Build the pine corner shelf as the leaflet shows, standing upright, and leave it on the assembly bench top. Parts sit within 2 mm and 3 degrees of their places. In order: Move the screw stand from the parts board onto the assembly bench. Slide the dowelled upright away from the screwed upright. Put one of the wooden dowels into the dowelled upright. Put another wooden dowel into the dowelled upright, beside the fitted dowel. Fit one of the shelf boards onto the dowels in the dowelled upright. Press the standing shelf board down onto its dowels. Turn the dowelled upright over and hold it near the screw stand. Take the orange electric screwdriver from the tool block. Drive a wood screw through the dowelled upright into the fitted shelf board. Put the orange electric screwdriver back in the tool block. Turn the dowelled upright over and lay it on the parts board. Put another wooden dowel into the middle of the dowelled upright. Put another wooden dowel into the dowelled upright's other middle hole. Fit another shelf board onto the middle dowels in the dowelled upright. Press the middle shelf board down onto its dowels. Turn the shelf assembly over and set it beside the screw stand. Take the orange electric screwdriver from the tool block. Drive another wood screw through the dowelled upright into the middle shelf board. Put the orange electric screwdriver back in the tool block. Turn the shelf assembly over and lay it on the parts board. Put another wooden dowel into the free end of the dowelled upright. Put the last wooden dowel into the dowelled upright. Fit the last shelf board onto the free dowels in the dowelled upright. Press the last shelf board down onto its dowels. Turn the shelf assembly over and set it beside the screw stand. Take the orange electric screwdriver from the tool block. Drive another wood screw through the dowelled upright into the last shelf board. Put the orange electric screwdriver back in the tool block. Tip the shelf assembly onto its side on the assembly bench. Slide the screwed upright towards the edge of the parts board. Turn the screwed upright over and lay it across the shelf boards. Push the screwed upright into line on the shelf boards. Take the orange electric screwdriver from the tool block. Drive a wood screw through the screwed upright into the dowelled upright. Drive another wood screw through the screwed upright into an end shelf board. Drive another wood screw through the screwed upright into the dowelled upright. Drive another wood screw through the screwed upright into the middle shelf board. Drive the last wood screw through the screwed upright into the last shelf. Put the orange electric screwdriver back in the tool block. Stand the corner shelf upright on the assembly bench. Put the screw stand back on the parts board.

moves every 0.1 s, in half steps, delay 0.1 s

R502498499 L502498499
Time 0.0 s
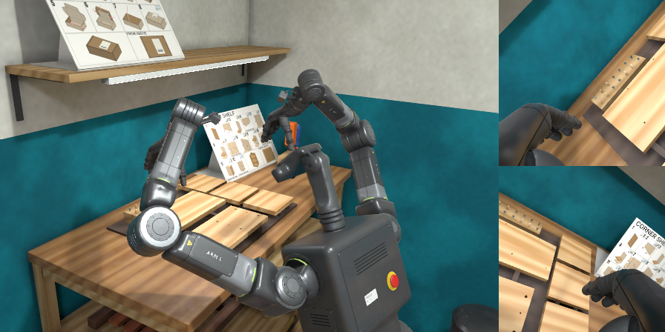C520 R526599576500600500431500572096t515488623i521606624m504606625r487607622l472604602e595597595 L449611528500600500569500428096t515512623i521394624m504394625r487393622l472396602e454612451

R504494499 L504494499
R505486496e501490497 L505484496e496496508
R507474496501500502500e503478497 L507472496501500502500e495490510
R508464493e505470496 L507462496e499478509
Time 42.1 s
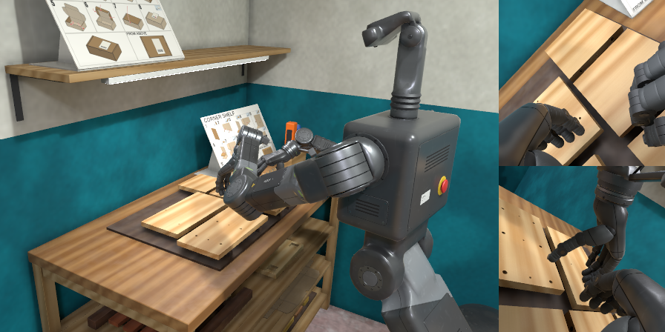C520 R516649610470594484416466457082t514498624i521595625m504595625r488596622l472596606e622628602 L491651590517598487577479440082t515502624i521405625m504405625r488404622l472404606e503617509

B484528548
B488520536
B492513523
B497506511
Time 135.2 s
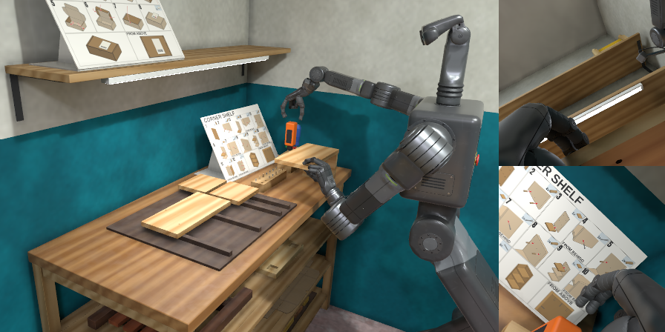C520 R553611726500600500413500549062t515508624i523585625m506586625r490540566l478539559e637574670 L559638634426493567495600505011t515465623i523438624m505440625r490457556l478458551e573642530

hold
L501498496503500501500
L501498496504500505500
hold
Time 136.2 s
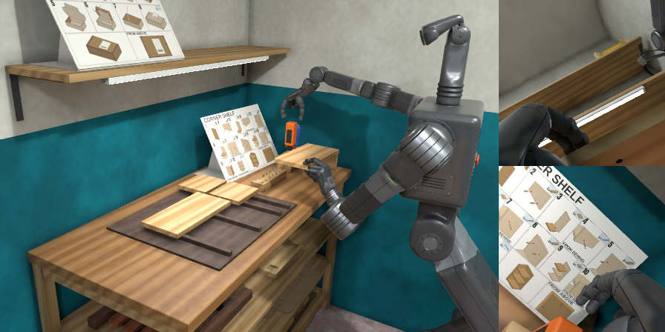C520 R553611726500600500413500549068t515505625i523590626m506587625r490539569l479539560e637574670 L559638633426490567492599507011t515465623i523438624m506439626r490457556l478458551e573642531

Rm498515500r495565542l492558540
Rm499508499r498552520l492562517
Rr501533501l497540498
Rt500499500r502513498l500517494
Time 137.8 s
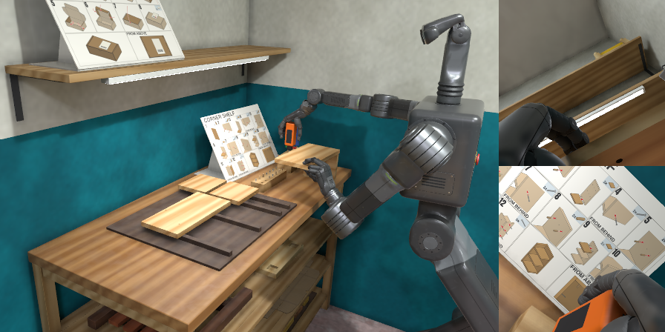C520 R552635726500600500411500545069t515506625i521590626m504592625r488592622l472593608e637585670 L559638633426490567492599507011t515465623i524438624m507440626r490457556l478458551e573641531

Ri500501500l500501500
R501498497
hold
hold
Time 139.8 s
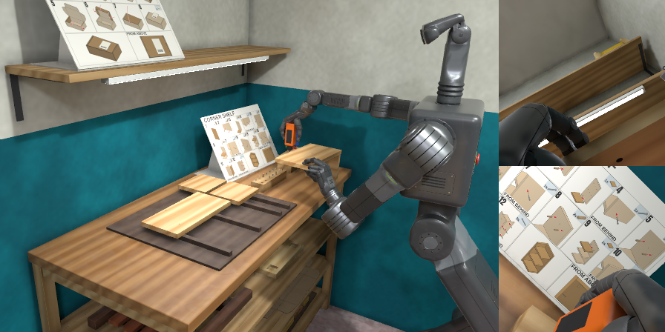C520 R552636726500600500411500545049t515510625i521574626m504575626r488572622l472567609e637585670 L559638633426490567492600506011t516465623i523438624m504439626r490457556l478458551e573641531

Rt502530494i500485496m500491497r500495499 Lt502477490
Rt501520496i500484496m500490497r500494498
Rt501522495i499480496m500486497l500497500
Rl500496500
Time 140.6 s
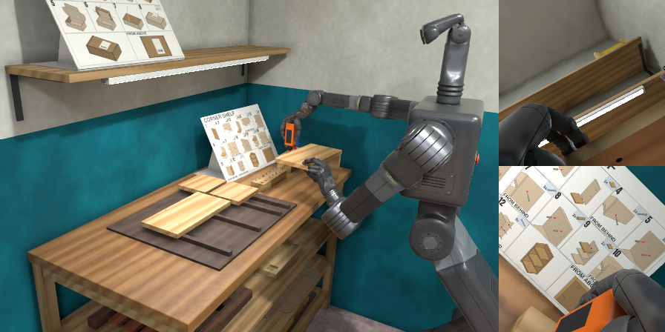C520 R552636726499600501411499545036t516521624i521572626m504572626r487569621l472567609e637585670 L559638633426490567492600506011t515465623i523438624m504439626r490457556l478458551e573641531

L501498497505500502500
L501498497506500506500
hold
Rt500523494 L501496497503500503500t502477490m501519490
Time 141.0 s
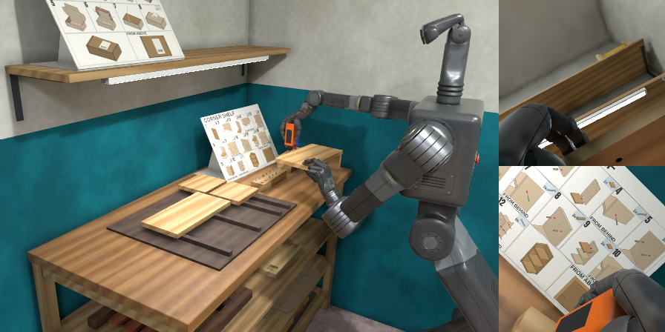C520 R552636726499600501411499545036t516521624i521572626m504572626r487569621l472567609e637585670 L560638633426487566490599508011t515464623i523438624m504439626r490457556l478458551e574641532

hold
hold
hold
hold
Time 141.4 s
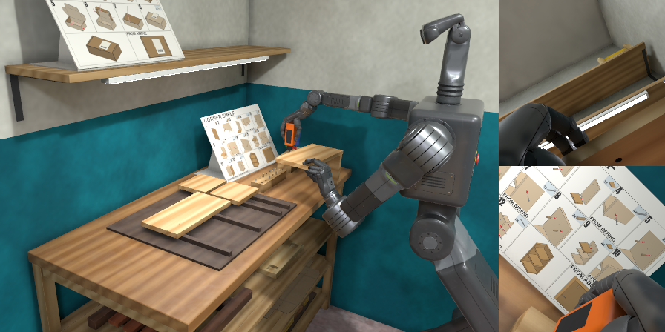C520 R552636726499600501411499545036t516521624i521572626m504572626r487569621l472567609e637585670 L560638633427485566489599509011t515464623i523438624m503439626r490457556l478458551e574641532

R502472495
R502442495
R501412497
R500398494 Lt501478490m502519489
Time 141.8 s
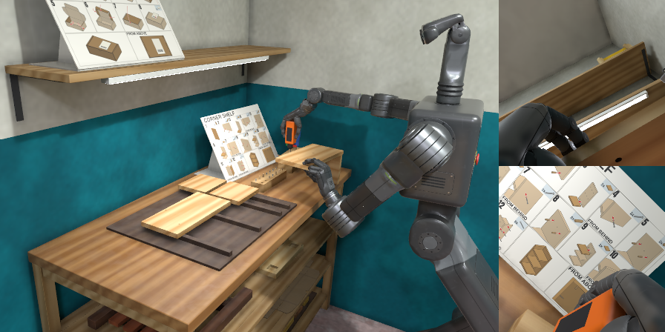C520 R552632726500600500411500545036t516520624i521572626m504572626r487568621l472567609e638584670 L560638633427486566489599509011t515464623i523438624m503439626r490457556l478458551e574641532

R495398479499502498500
R488406460
R479432433499504498500t499523494e513468502 Li499504499m495518491
R474462412
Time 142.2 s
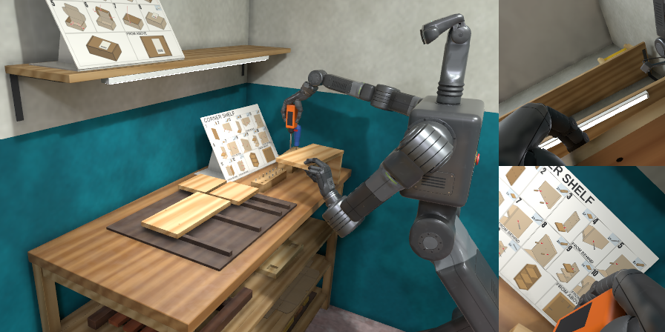C520 R551612722500600500411500546036t516520624i521571626m504571626r487568621l472567609e637576670 L560638633427485566489599510011t516465623i524439624m511440625r490457556l478458551e574641532

R469488398497504499500
R470504400 L499496498500500500500
R475526414500504500500
R480540431 Lt503478491m498519490
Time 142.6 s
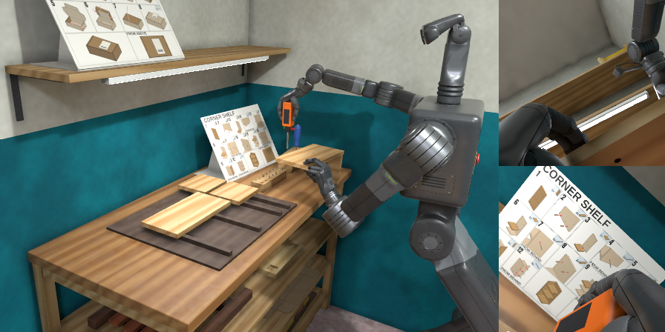C520 R545609704501600499413501549036t515520624i521571626m504571626r487568621l472567609e640574671 L560638633427486566489599509011t514464622i523438624m507439626r490457556l478458551e574641532

R490546459500502500500
R497542484
R501524497 Lt506477491
hold
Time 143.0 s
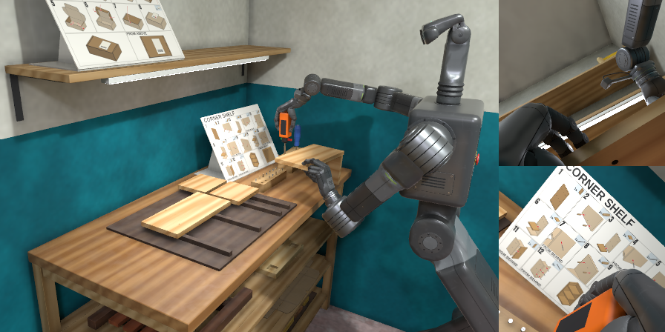C520 R542619694501600499414501550036t515520624i521571626m504571626r487568621l472567609e640578671 L559638633427486567489599509011t511465622i523439624m500440625r490457556l478458551e574641532

hold
hold
R501494496 Lt508476491m505519490
hold
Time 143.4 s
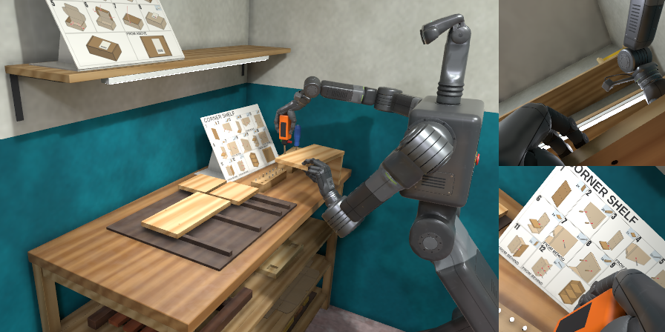C520 R542620695501600499414501550036t515520624i521571626m504571626r487568621l472567609e640578671 L559638633427486567489599509011t511465623i523439624m500440625r490457556l478458551e573641532

hold
L501498497506498504500
L501498497510498509500t507476490i499503499m506519489
L501498497
hold
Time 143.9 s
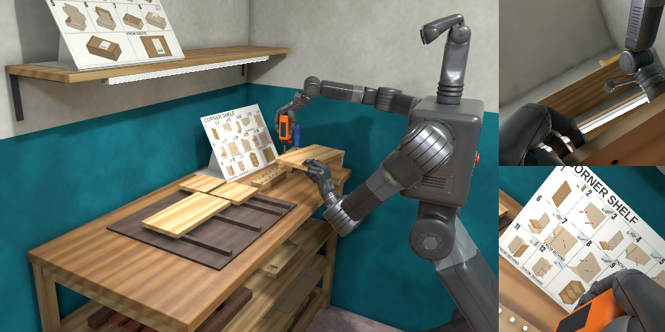C520 R542620694501600499414501550036t515520624i521571626m504571626r487568621l472567609e640578671 L559639633427482566485598511011t511465623i523439624m499440625r490457556l478458551e575640534

hold
Lm506520488
L501496497503500501500
R501502497501500502500e503498501
R500516500501500504500e509504501 L501496497
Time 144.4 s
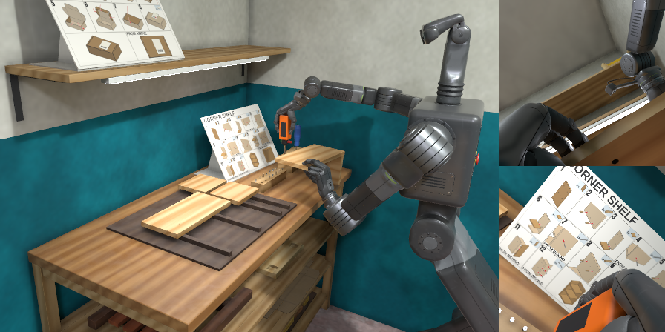C520 R542620694501600499413501550036t515520624i521571626m504571626r487568621l472567609e640578671 L559638633427480565484598512011t512465623i522439624m502440626r490457556l478458551e575640534

R500524500501500504500e509508501 Li499505499m502520489
R499524498501500504500 L501496497502500499500
R499518498 Lt504478491i499505498m500519490
R501506497 Lt501477490m494516492
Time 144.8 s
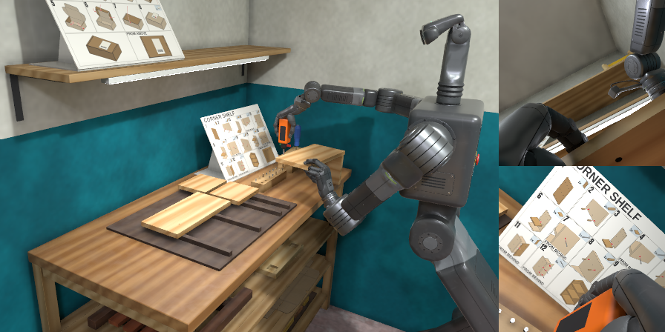C520 R542625695498600500413499550036t515520624i521571626m504571626r487568621l472567609e642580671 L559638633427480565484598513011t516465623i523439625m511440625r490457556l478458551e575640535

hold
hold
Lt504477491m499519490
R501496496m501488495r501497500
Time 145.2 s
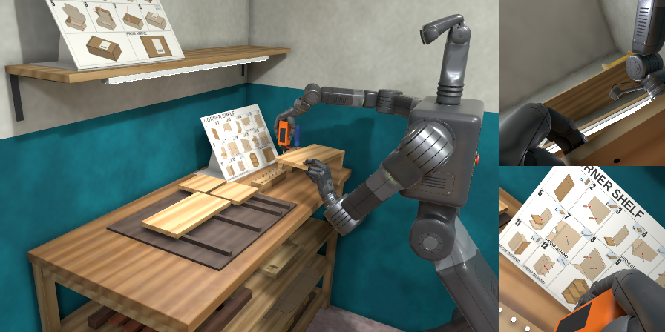C520 R542626695498600500414498550036t515520624i521571626m504571626r487568621l472567609e642580671 L560638633427480565484598513011t513465623i522439624m505439626r490457556l478458551e575640535

R501498496
R501500497
R501500497
R501502497
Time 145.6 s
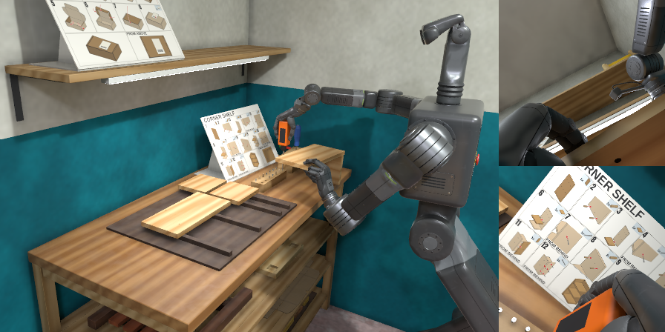C520 R542627695498600500413498550036t515520624i521571626m505571626r488568622l472567609e642580671 L559638633427480565484598513011t515465623i522439624m508440626r490457556l478458551e575640535

hold
hold
hold
hold
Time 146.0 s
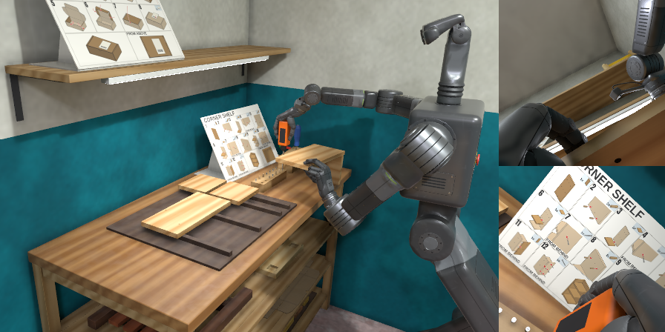C520 R542627695498600500413498550036t514520624i521571626m505571625r488568622l472567609e642581671 L560638633427480565484598513011t515465623i522439624m508440626r490457556l478458551e575640535

R501498497
R503478497 Li500504499
R503450497t501524495r501496499
R501418497
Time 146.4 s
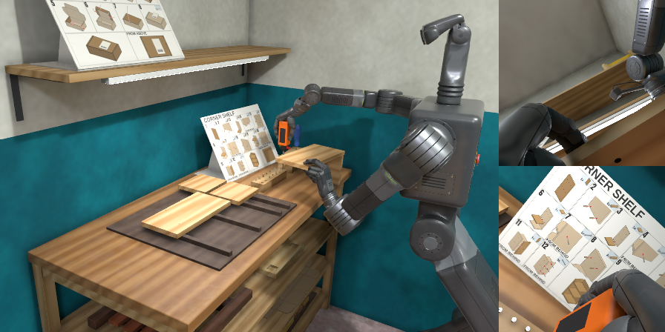C520 R542626695498600500413499550036t514520624i521571626m505571625r488568622l472567609e642580671 L559639633427480565484598513011t515465623i522439624m508440626r490457556l478458551e575640535

R504402494
R517396494
R532398495e522458503
R547402495
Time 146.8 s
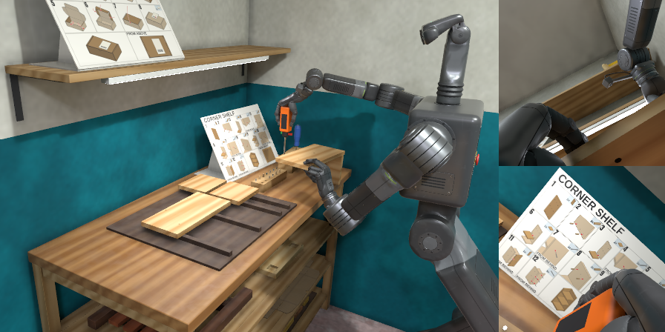C520 R543609695498600500413498550036t515519624i521571626m505571625r488568622l472567609e642574672 L559638633427480566484598513011t515465623i522439624m508440626r490457556l478458551e575640535

R559410494
R570418493
R578424494t502524494r500496499
R582434493
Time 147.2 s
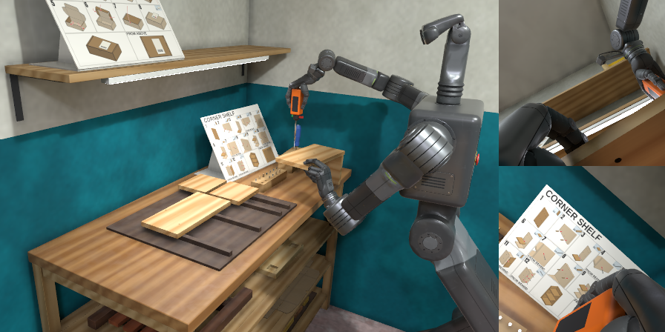C520 R555590694498600500414498550036t515519624i521571626m505571625r488568622l472567609e651567673 L560638633427480565484598513011t515465623i522438624m508440626r490457556l478458551e575640535

R588442493
R592454492
R595468493
R588492493 Lt505477490m497519489
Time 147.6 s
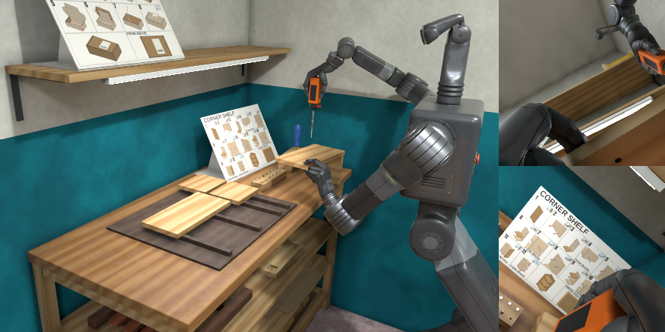C520 R573579693498600500414498550036t516520624i521571626m505571625r488568622l472567609e665566673 L560638633427480565484598513011t515465623i522438624m508440626r490457556l478458551e575640535

R574514494
R547532495
R518536496
R502524495
